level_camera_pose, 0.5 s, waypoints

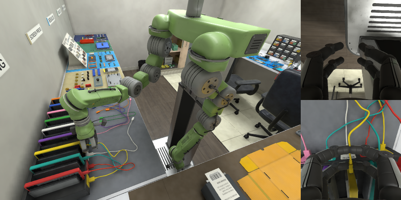R -249 577 355, 7 99 -12, 33 -14 -93, 0, tips 19 -6 130, 18 4 130, -18 9 129, -18 -10 129. L 259 1033 473, 25 96 9, -35 0 94, 30, tips 18 23 147, 18 -23 147, -18 -23 147, -18 23 147. Base. Camera 1495, 3 63 78, 100 -4 0
R438644339507599488533486407000t500500500i500500500m500500500r500500500 L565758368525596509465500594030t500500500i500500500m500500500r500500500 B500500500

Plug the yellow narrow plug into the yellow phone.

R435644338507599488533486407000t500516488i500475479m500475481r500525482 Lt500500499r500500501
